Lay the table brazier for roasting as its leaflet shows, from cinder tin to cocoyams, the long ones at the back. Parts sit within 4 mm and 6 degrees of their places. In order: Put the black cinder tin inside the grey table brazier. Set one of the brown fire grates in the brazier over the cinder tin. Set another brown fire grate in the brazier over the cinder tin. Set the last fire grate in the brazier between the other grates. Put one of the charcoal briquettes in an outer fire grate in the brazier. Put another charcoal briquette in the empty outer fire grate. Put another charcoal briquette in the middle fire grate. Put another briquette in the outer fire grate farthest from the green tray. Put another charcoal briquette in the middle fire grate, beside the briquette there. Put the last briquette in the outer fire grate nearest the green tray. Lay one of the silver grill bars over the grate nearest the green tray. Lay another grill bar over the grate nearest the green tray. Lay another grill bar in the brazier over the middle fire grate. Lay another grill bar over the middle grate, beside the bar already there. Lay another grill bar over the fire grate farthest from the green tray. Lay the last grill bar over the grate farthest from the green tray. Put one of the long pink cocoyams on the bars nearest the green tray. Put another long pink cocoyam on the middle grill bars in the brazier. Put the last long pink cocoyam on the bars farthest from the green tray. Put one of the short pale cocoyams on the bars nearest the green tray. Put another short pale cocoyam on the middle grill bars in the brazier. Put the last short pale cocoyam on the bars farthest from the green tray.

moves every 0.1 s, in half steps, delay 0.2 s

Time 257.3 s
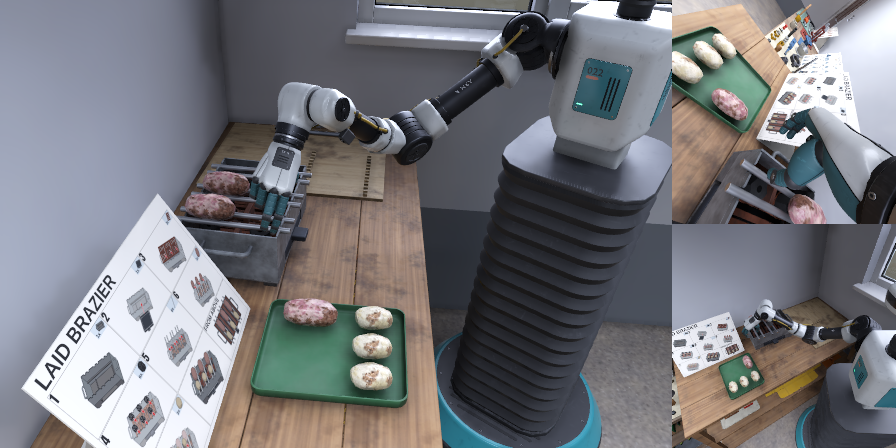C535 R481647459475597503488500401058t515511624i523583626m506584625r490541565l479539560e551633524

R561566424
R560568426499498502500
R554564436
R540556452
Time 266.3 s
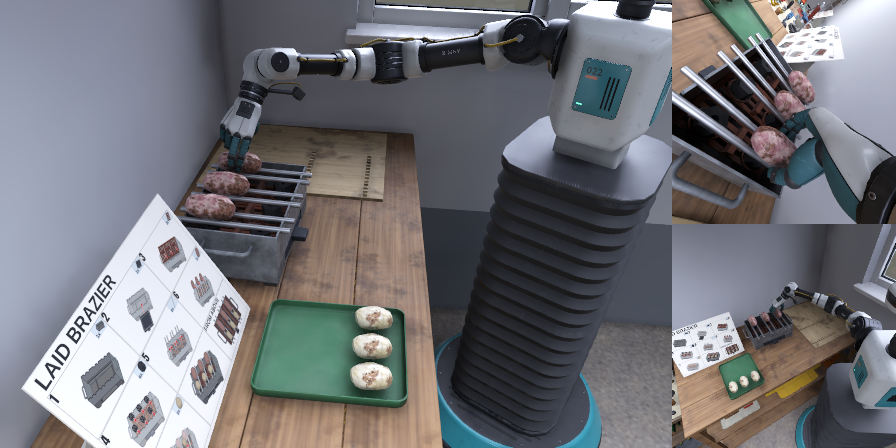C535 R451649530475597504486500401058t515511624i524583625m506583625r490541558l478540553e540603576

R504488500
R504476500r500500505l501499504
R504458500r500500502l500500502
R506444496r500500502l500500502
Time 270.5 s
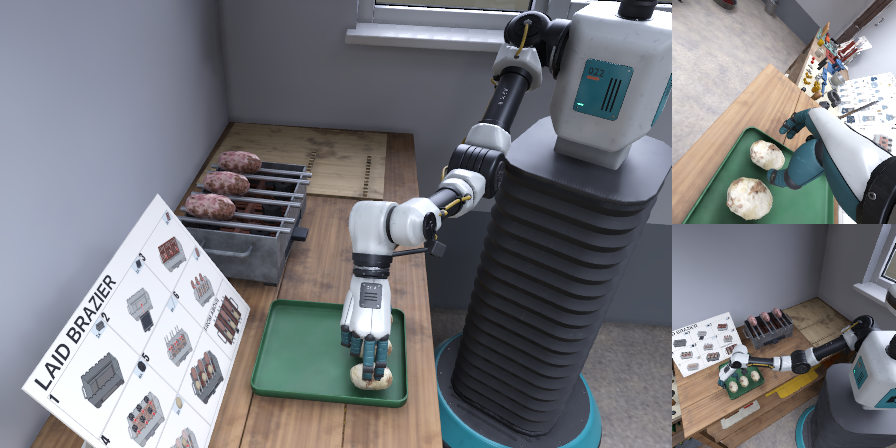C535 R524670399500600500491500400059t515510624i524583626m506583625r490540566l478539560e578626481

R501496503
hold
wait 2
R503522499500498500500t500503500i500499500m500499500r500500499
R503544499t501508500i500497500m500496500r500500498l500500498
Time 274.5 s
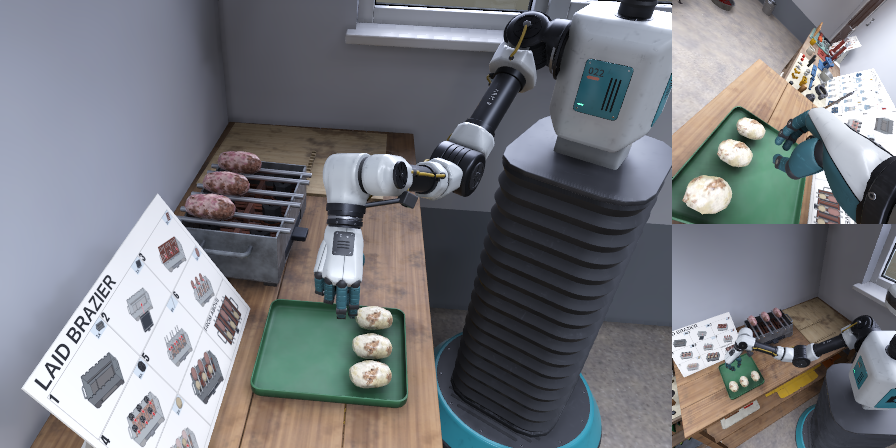C535 R513657415500600500491500400010t515533624i524559625m506558625r490540566l478539559e570629490

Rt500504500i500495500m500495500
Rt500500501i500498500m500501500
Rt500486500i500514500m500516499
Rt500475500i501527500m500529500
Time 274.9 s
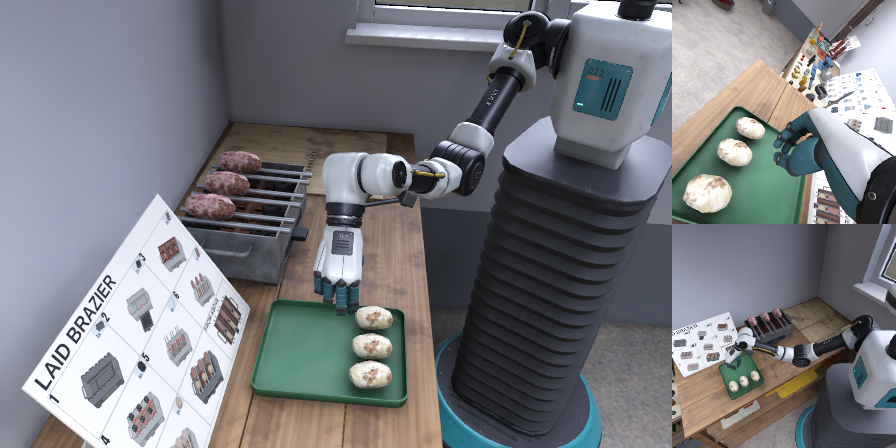C535 R513657415500600500491500400000t515538624i524553626m506552626r490540566l478539559e570629490

hold
Ri499515499
Ri499506500
hold
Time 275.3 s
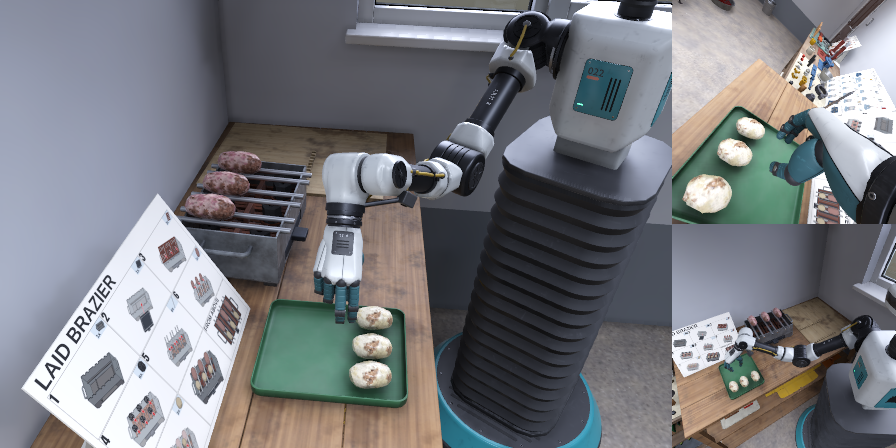C535 R513657415500600500491500400048t515515625i525578626m506579626r490540566l478539559e570629490

hold
hold
R504486502
R504474500
R511466490500498504500
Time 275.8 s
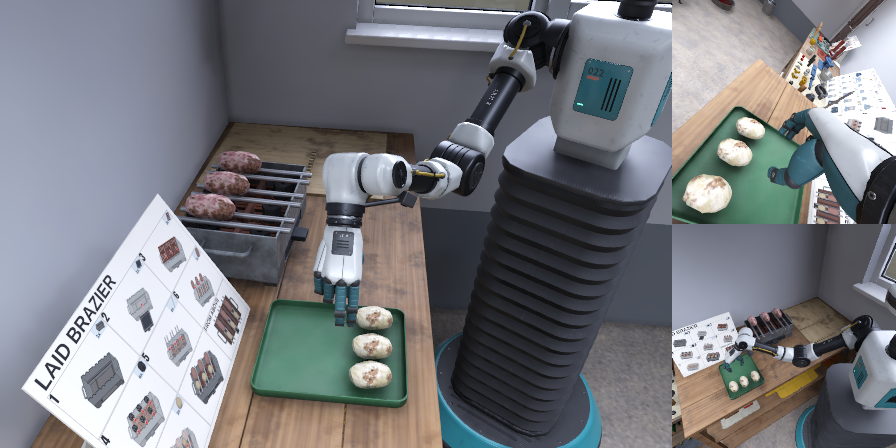C535 R513657415500600500491500400054t515512624i524582626m506581625r490540566l478539559e570629490

R522468475503496508500
R537494455508492517500
R548526440512488523500
R551560437514486528500
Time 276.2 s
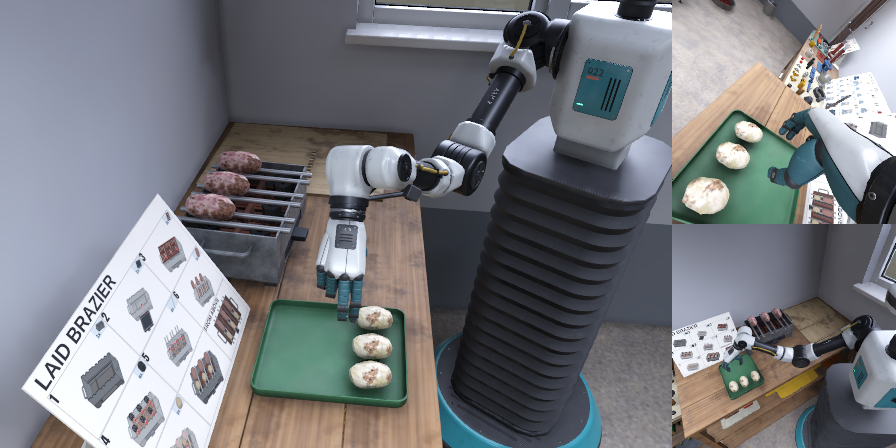C535 R515652412497600501492501400054t515512624i524582626m506581625r490540566l478539559e572627485

R546578444515486531500
R534578462513488525500
R520562478508492517500
R508538491503496508500
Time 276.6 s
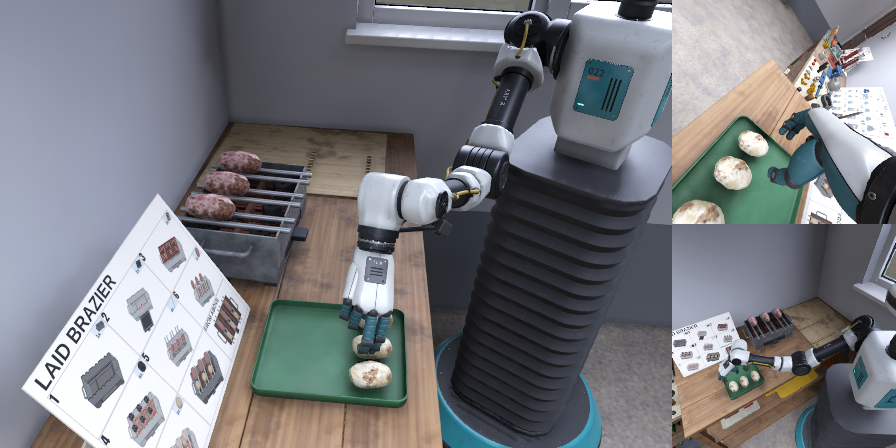C535 R523666400477597510501511401054t515513624i524582626m506581625r490540566l478539559e583625478

R505516498
R504502500
hold
hold
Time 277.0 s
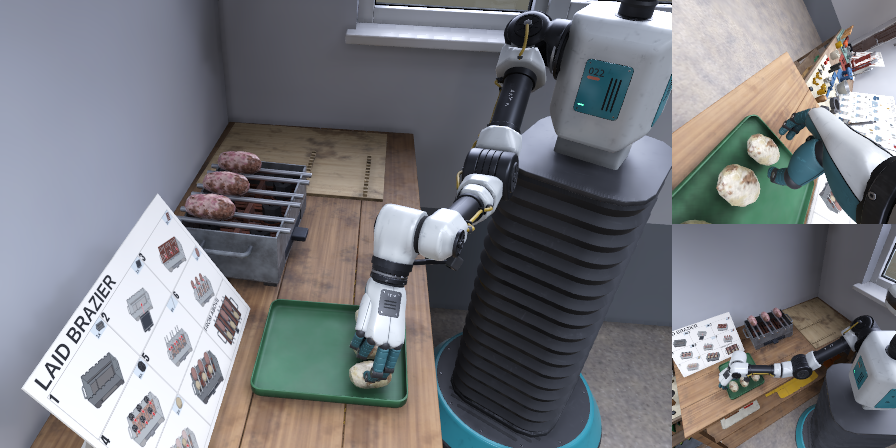C535 R524671399474596511502513401054t515512624i524582626m506581625r490540566l478539559e584626478

hold
R504522502
R504546502
R505556504
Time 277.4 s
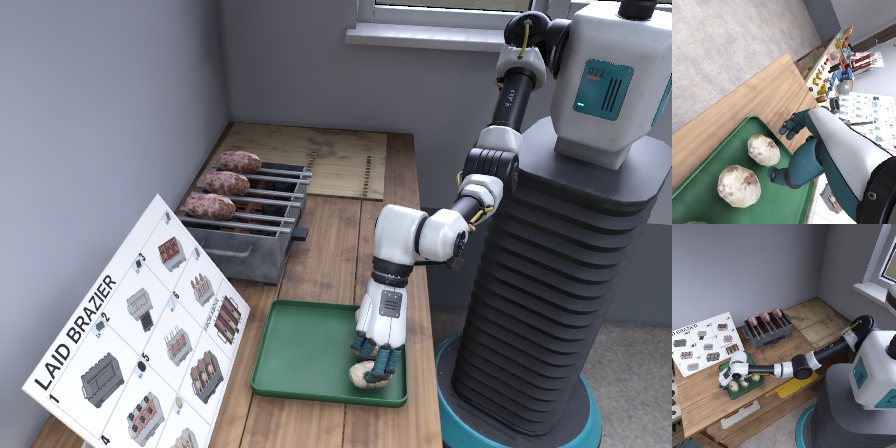C535 R524672399474596511502512401054t515512624i524582626m506581625r490540566l478539559e584626478

R502540501499500502500
R502522501
hold
R504498502
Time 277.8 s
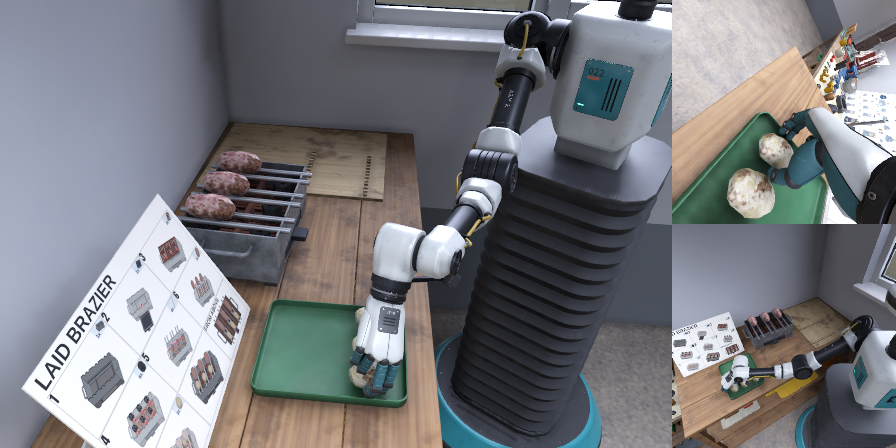C535 R524681399474596511502512401054t515512624i524582626m506581625r490540566l478539559e584627478

hold
hold
Rt500507500i500495500m500495500
hold
Ri500495500m500495500
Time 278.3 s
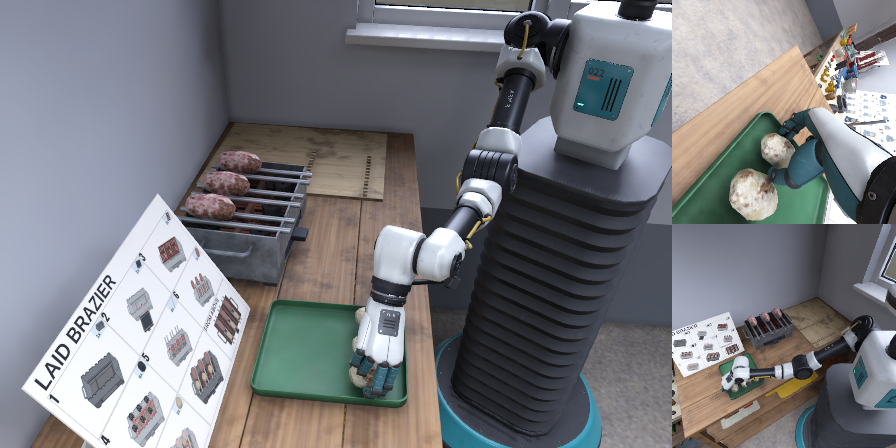C535 R524681399473596511502512401054t515513624i524581626m506581625r490540566l478539559e584627479

Rt500499500i500494500m500495500
Ri500494500m500499500
Rt500504499i500498499m500499499
Rt501511499i500499499m500497499r500501498l501500498
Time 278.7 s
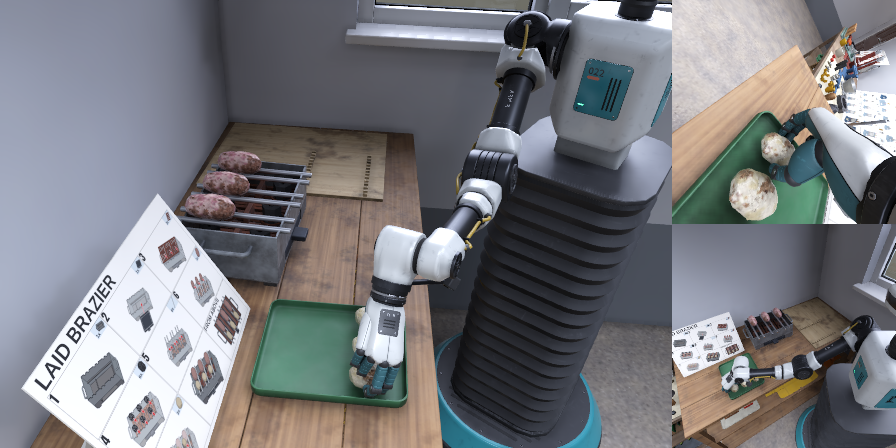C535 R524681399473596511502512401044t515516625i524575626m506575626r490540566l478539559e584627479

R502496501t501515498i499497499m500495499r500500497
R502488501t501512498r500500497l501500497
R502476501t501511498i499493499m500494498r500500497
R501454503m500493498r500500497l500500498
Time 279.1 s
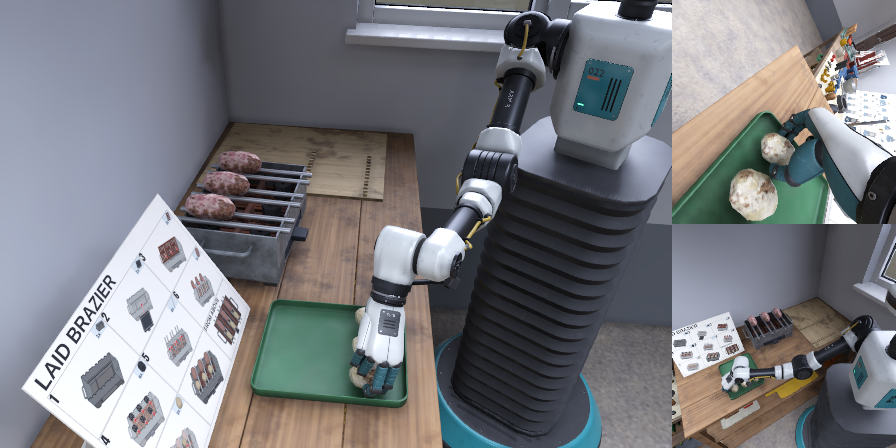C535 R524681399474596511502512401040t515520624i524575625m506575625r490540563l479539557e584627479

R499430506t500510498r500500497l500500498
R488412519m500494499r500500497l500500498
R472406540497502501500
R454412565496504500500t500511498r500501497l500501498
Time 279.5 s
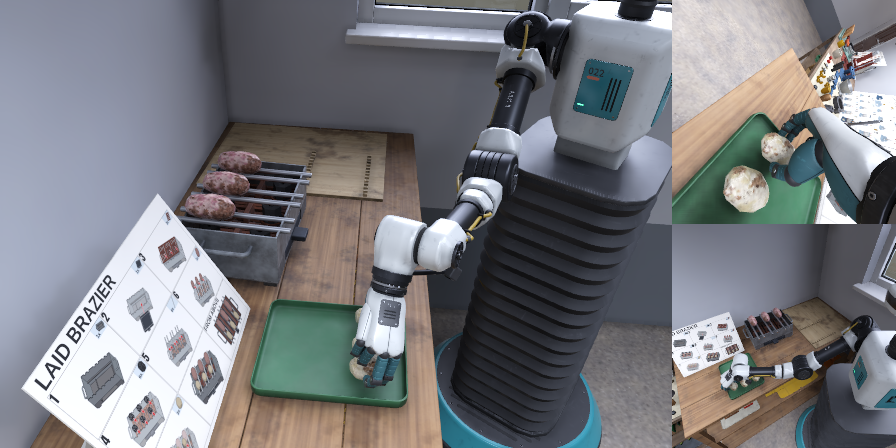C535 R524672400473596511502512401040t516520624i524574625m506574625r491540560l479539555e584627479

R443428580494506499500
R435436590496506500500
R432444591496508500500t500511498r499501499l500501498
R434446591496508500500
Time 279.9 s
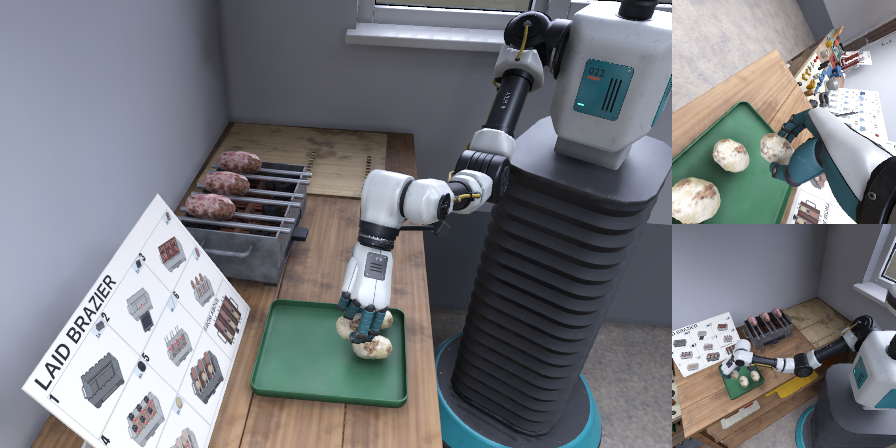C535 R513656414473596508499508400039t515520624i524574625m506573625r491541557l479540552e578631486

R434450591494510498500
R433456595496510498500r500502499
R431462599496510500500
R432470601496508500500
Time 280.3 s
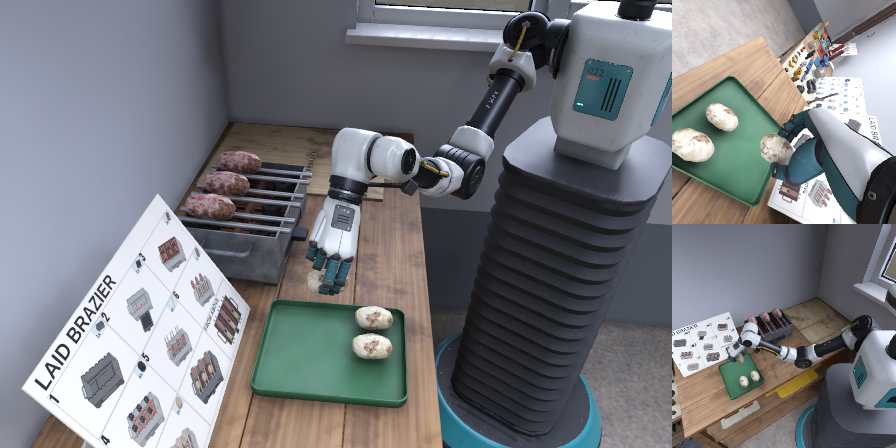C535 R500647432474596507493505400038t515520624i524574625m506573625r490542556l478541551e566633497

R432478601496506500500
R431484603
R431486603497504501500
R433492604498504499500
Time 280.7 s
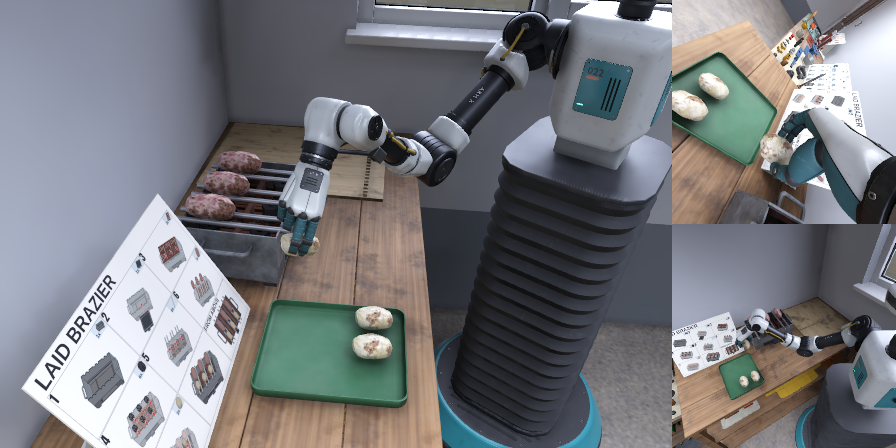C535 R488643449474597505489502401038t515520624i524574625m506573625r490543556l478541551e554633515

R434496602498506499500
R441504590497504501500
R454510571
R474512545
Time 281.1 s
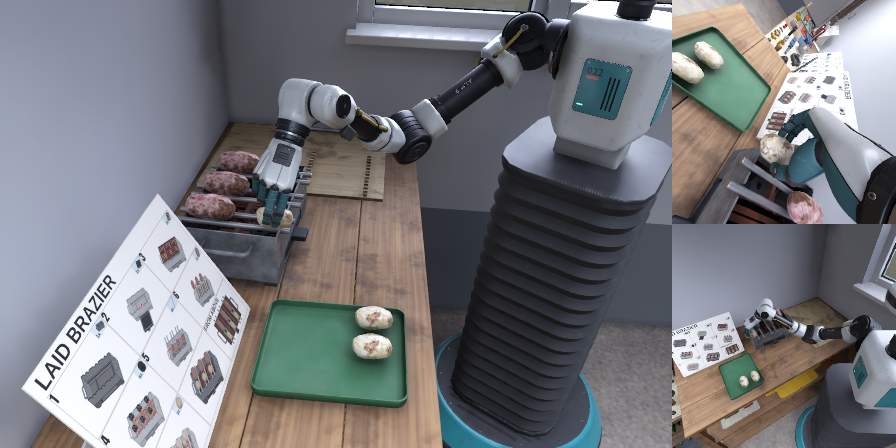C535 R475643468475597505486501401038t515520624i524574625m506573625r490543556l478541551e546628534

R489506521500502500500
R499500506
hold
hold
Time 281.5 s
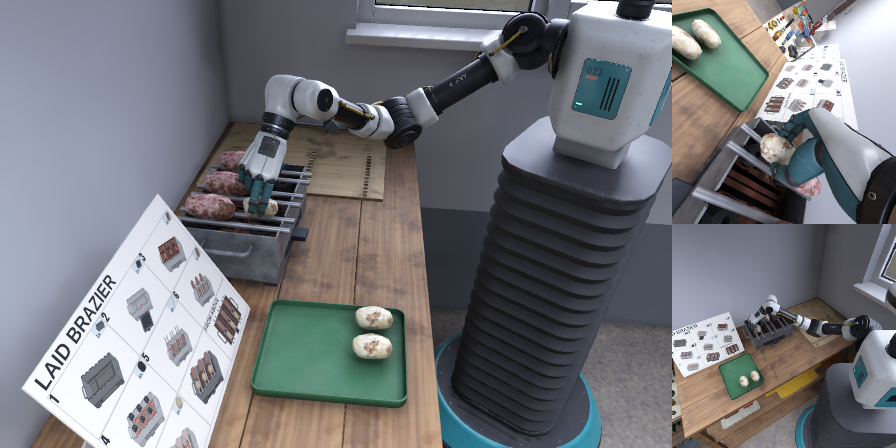C535 R469645476475597504485500401038t515520624i524574625m506573625r490543556l478541551e544627539

R504500502
R503506503
R504516502
R502522501
